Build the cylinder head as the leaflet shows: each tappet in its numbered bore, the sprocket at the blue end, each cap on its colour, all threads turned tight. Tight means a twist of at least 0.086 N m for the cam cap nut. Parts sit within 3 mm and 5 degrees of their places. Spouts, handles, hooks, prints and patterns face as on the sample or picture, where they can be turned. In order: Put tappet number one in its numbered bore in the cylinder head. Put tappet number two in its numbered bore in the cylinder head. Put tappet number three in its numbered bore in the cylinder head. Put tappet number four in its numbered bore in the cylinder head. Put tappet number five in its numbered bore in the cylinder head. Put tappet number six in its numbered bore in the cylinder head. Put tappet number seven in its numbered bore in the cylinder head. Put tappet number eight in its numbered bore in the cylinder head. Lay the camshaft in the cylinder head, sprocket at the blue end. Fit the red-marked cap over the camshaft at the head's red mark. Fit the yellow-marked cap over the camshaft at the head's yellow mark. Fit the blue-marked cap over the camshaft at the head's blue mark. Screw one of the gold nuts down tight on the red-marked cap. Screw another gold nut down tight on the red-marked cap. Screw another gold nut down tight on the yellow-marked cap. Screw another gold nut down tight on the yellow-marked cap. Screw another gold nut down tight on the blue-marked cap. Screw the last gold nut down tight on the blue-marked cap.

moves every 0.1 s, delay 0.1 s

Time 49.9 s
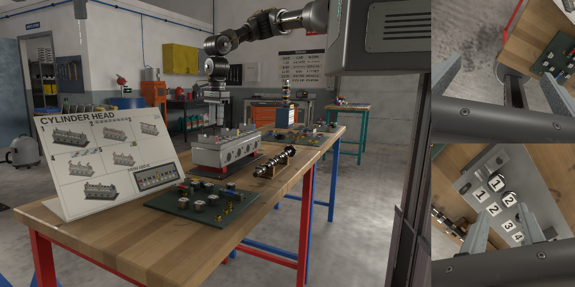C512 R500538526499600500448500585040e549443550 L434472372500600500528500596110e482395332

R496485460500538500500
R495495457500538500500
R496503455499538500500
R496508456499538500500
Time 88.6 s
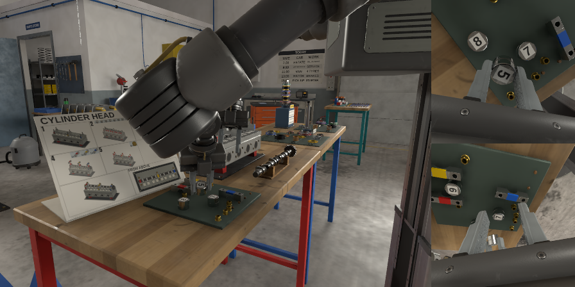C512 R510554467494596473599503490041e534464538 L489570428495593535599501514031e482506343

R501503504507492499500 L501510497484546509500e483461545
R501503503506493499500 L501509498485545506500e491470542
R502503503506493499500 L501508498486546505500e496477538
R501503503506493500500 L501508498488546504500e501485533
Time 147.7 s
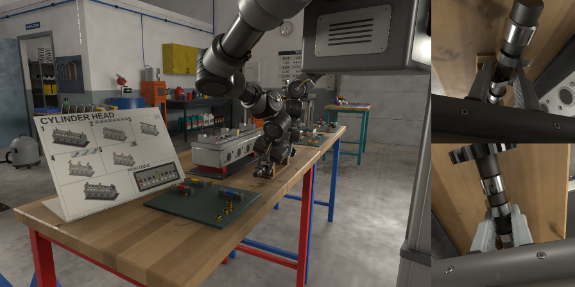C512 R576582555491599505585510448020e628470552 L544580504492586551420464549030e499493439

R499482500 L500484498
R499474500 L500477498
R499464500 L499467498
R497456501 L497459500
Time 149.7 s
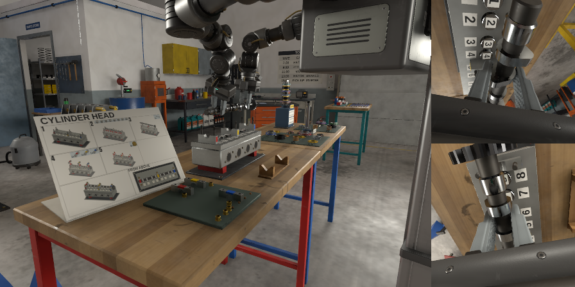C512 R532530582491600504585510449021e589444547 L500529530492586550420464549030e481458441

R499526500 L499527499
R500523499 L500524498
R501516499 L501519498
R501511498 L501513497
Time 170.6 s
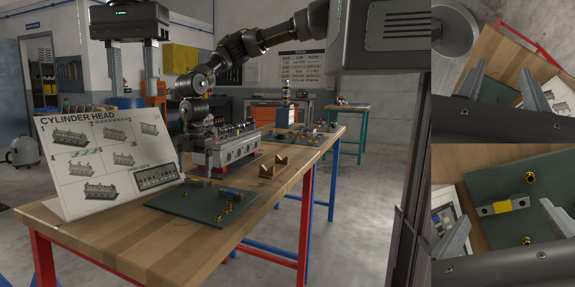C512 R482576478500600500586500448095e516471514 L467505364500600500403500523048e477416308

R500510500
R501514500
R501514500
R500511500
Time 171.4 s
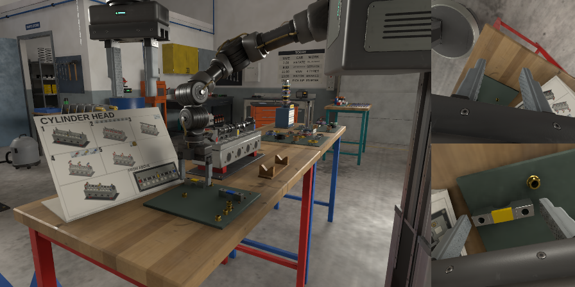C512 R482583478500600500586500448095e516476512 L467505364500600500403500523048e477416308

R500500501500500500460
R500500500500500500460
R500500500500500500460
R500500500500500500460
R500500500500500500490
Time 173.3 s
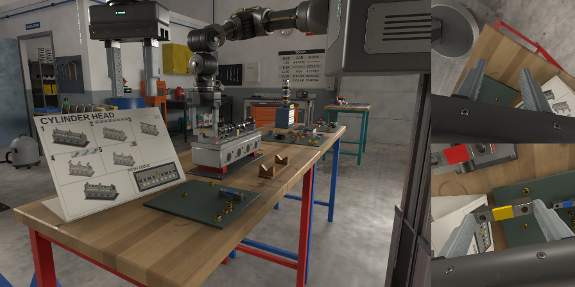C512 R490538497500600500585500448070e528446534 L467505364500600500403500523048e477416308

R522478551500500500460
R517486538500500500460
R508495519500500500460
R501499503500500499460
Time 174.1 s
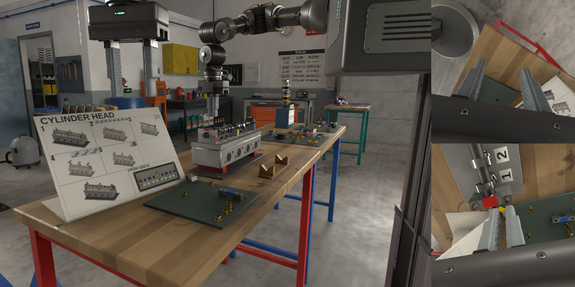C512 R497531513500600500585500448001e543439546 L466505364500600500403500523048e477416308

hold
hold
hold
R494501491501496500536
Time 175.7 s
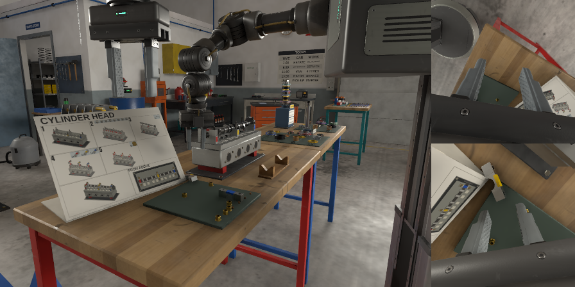C512 R481558488495599512595501532036e516453519 L467505364500600500403500523048e478416308

R496545498502489500500
R497535502
R498525501
R499513502500500501500
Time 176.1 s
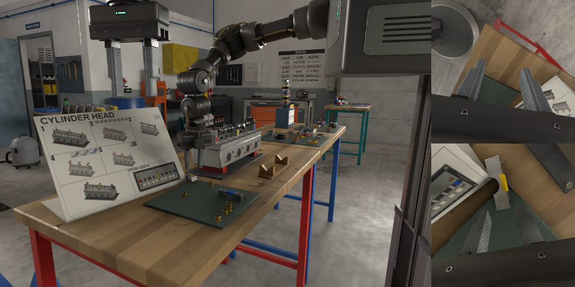C512 R480574487494599514589499545036e514465513 L467505364500600500403500523048e478416307

hold
hold
hold
hold
R500505501
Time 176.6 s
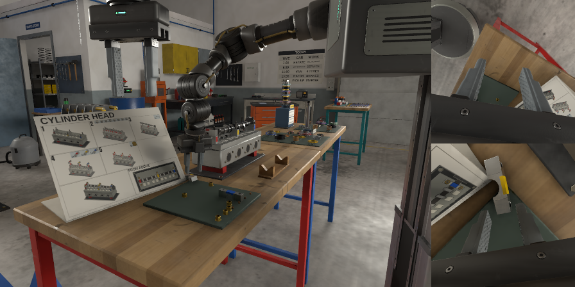C512 R479577488493599514589500545036e514467513 L467505364500600500403500523048e478416307

R500511503
R500515503
R499514503
R499511501
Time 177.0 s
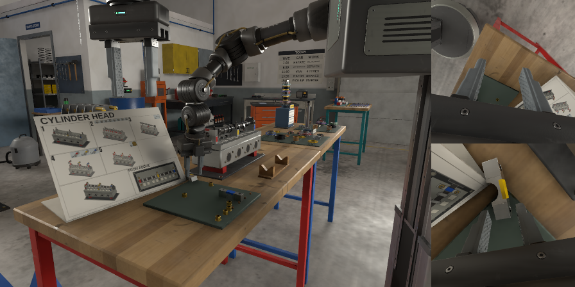C512 R479581488493599514589500545036e514470513 L467505364500600500403500523048e478416307

R499508501
R500505500
hold
hold
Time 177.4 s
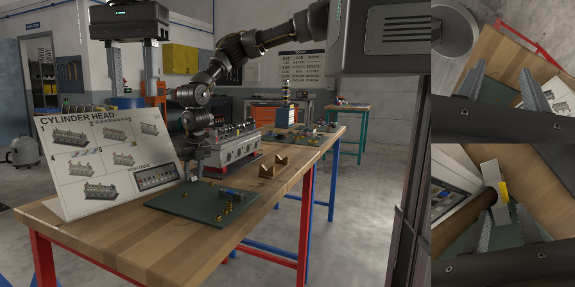C512 R479584489493599514589500545036e514472512 L467505364500600500403500523048e478416307

hold
R500499500500500500464
hold
hold
hold
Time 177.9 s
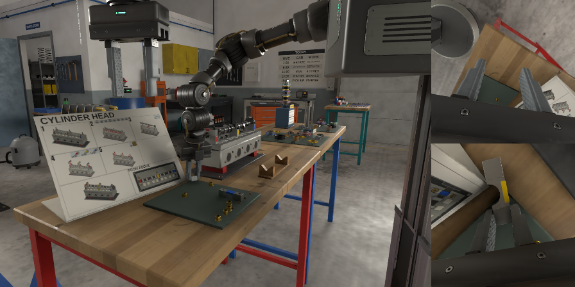C512 R479583489493599514589500545022e514472512 L467505364500600500403500523048e478416307

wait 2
R501497500
R504492500
R506486497
R509483493501502500500
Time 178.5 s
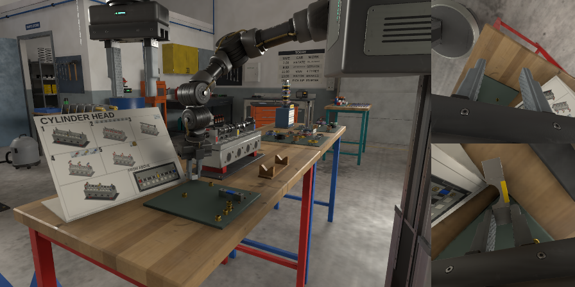C512 R480582489493599514589500545021e514472512 L467505364500600500403500523048e478416307

R510483482503505501500
R510488470507509502500
R507495459509512503500
R504503455510514503500
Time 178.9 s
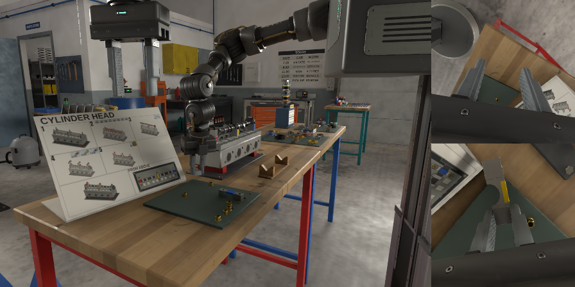C512 R483576481492598520593500538021e513469510 L467505364500600499403500523048e478416308

R501509460508512503500
R500512469505508502500
R499512482503504501500
R500511490
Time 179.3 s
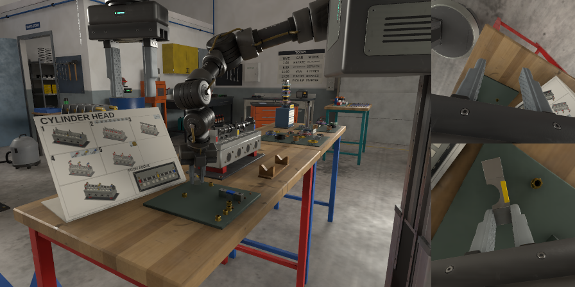C512 R484579467493595530597500524021e507475491 L467505363500600500403500523048e478416308

R500508496
R500505499
hold
hold
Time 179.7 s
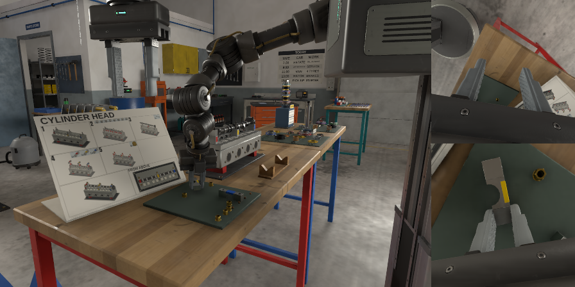C512 R483582465493595531597500524021e507478487 L467505364500600500403500523048e478416308

hold
hold
R501502501
R501504501
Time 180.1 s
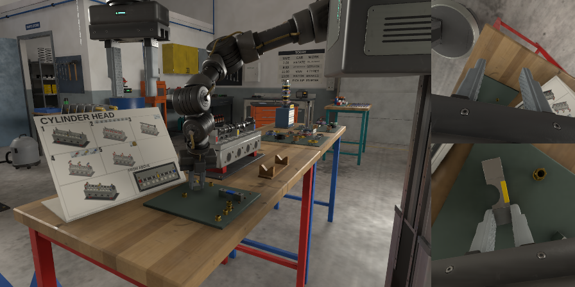C512 R483582465493595531597500524021e507478487 L467505364500600500403500523048e478416307

R500506500e500501497
R500506500
hold
hold
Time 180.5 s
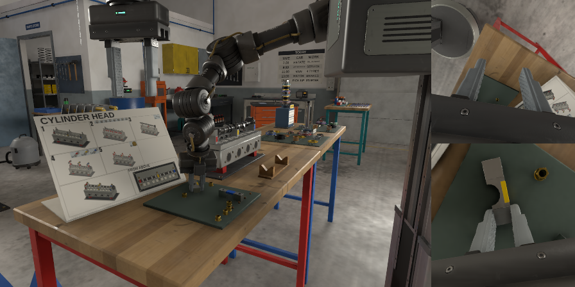C512 R483585465493595531597500524022e507479486 L467505364500600500403500523048e478416307

R500500500
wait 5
R500500500500500500540
R501500500500500500540
R501500500500500500540
R500500500500500500540
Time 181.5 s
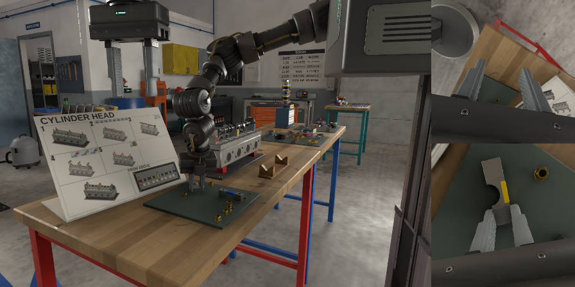C512 R484585465493595531597500524022e507479486 L467505364500600500403500523048e478416308

R500500500500500501540
R500500500500500501540
R501500500500500500532
hold
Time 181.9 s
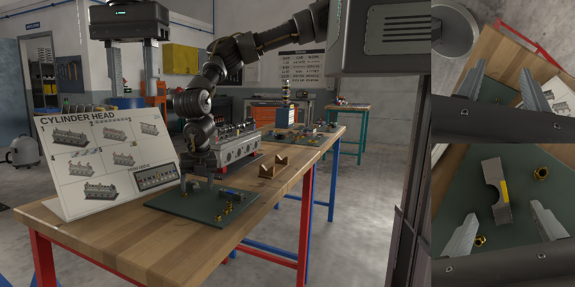C512 R484585465492595531597500524080e507479486 L467505364500600500403500523048e478416308

hold
hold
R500497500
R500489501500499501500
R500483502501496502500
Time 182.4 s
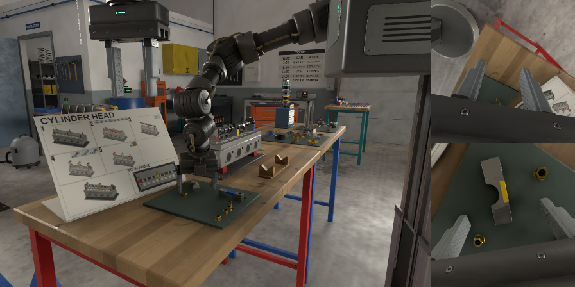C512 R484584465493595531597500524098e507479486 L467505364500600500403500523048e478416308

R499482503502489503500
R499485503503483505500
R499487504504479506500
R499488503504477507500
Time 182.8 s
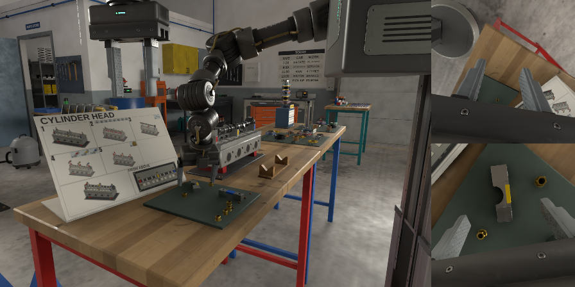C512 R483578466485594531593503536098e506474489 L467505364500600500403500523048e478416308

R499489504505475508500
R499490504505475508500
R500490504505474508500e505498518
R500490504505474508500e511507528
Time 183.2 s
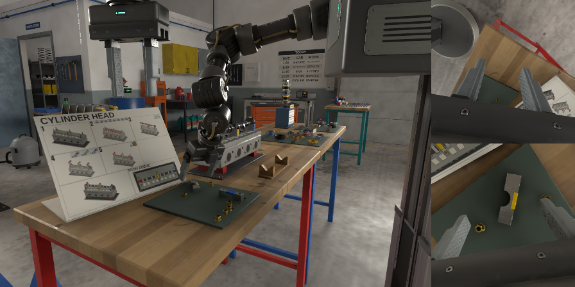C512 R483574467466589529577509564098e506470493 L467505364500600500403500523048e478416308

R500492504505475508500e516514536
R500494505504475508500e521513542
R501495505504475508500e525510548
R502496506504475508500e528504550
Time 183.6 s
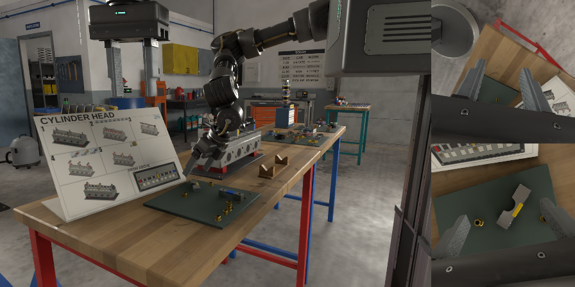C512 R483571469449583520550510586098e511474505 L467505364500600500403500523048e478416307

R502497505504476508500e527498544
R503499505504478507500e520491534
R502500504504479507500e514491523
R502502503503479507500e512495518
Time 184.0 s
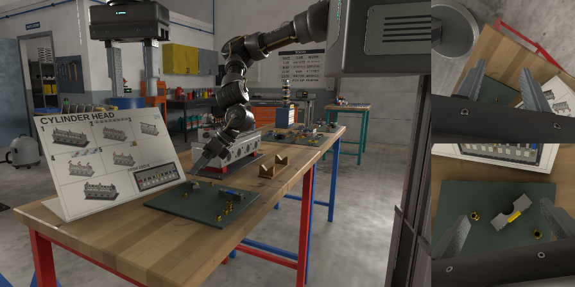C512 R484570471437577507520508598098e521474521 L467505364500600500403500523048e478416307

R501504502503480507500e516508517
R501506503503480507500e521515519
R501508502503481506500e523519518
R500508501502483506500e521518515
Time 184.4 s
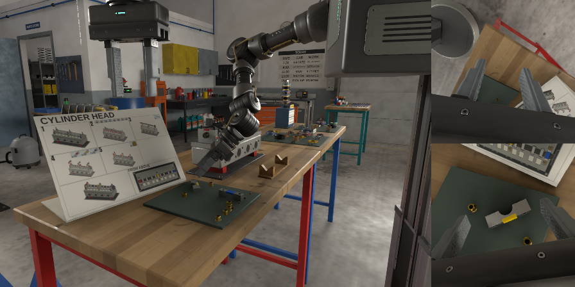C512 R485571472431572494494503600098e527475528 L467505364500600500403500523048e478416307

R500510500501487505500e519519511
R500513500e518520508
R500512500e514517505
Re508510502
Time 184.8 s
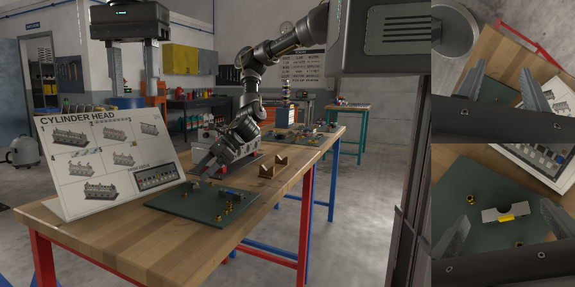C512 R485575472429568483477500597098e534482532 L467505364500600500403500523048e478416307

R500502500
R500500500500500500500
hold
R500501499
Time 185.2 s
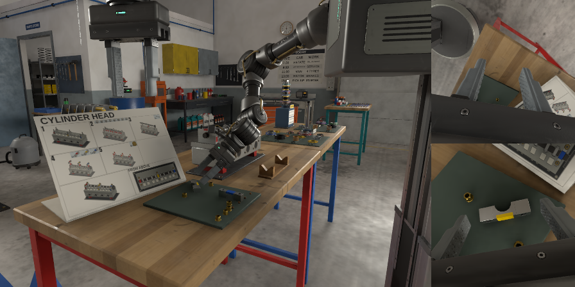C512 R485577473429568483477500597098e536485533 L467505364500600500403500523048e477416308

R498505498e504507500
R495511497e507514499
R494514498e509516499
R495514499e507515498
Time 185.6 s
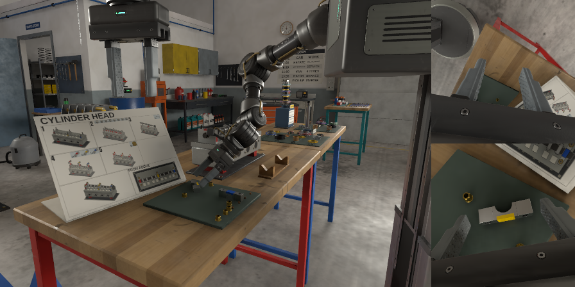C512 R483580472429568483477500597098e537487533 L467505364500600500403500523048e477416308

R496510499e506511498
R497507499e505509499
R498504500e504505500
Re502503500
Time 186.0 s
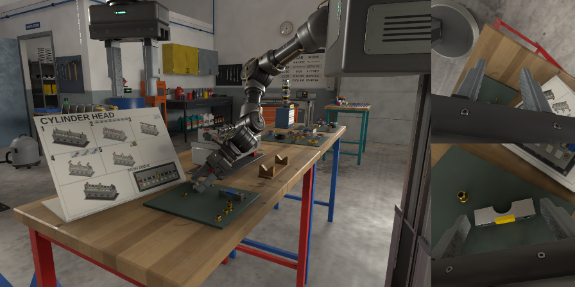C512 R482584471429568483477500597098e540492532 L467505364500600500403500523048e478416308

hold
hold
R500500500500500500460
R500500500500500500460
R500500500500500500460
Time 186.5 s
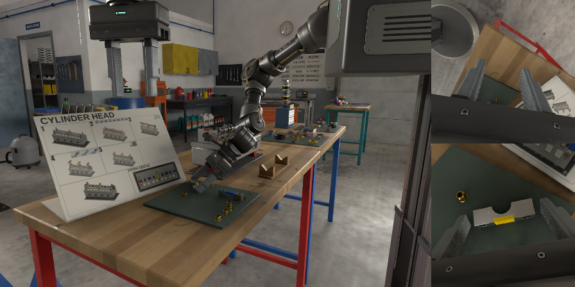C512 R482584472429568483477500597091e540493532 L467505364500600500403500523048e478416308

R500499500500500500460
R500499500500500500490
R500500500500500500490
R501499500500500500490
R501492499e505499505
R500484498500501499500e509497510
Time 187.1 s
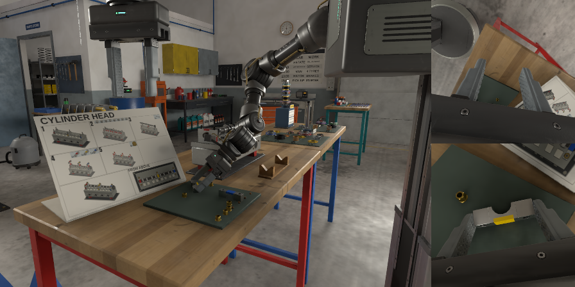C512 R482584472429568483477500597079e540492532 L467505364500600500403500523048e478416308

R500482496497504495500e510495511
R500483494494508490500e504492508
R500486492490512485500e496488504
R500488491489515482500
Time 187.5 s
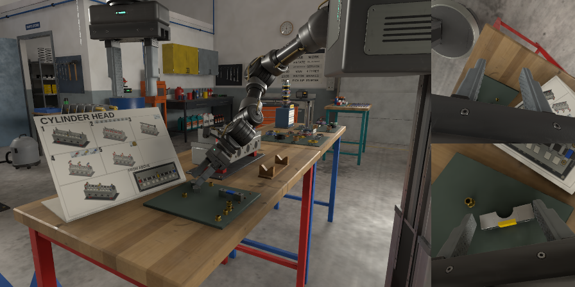C512 R482578470432571484482505598080e543491535 L467505364500600500403500523048e478416308

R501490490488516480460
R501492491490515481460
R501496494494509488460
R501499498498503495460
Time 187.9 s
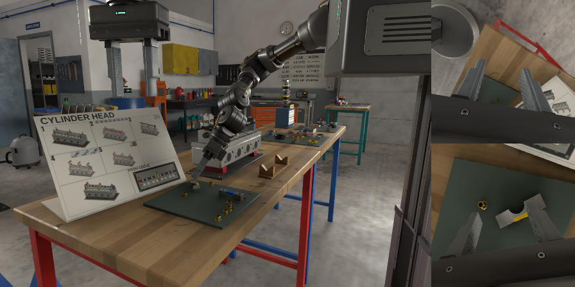C512 R482574467447583484504522598055e537486534 L467505364500600500403500523048e478416307

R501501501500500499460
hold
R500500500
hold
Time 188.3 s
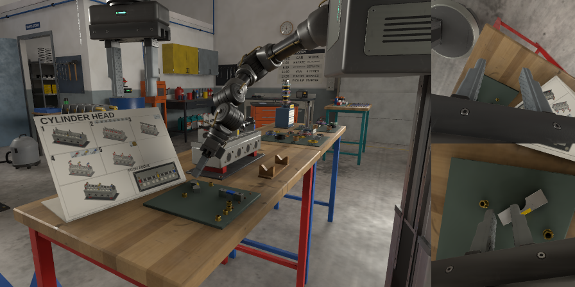C512 R482574466450585484508523597014e536485533 L467505364500600500403500523048e478416307

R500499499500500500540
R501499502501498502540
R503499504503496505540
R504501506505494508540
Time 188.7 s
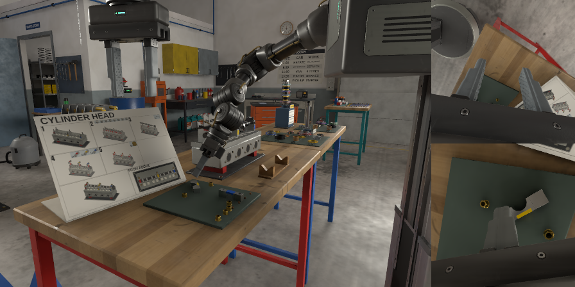C512 R482573466450585484507523597000e536485533 L467505364500600500403500523048e478416307

R503501506505493509540
R502502506506492510540e514505505
R502502504506492511540e513505504
R501503504507492511540e512508503
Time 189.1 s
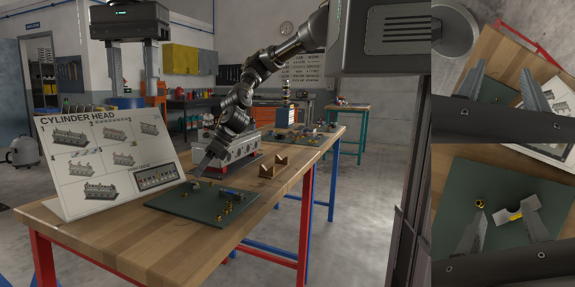C512 R483574468442580485496516599055e541486536 L467505364500600500403500523048e477416308

R502505504506492510529e511511503
R501503504506492510500
R502503503505493509500
R502504503504494508500
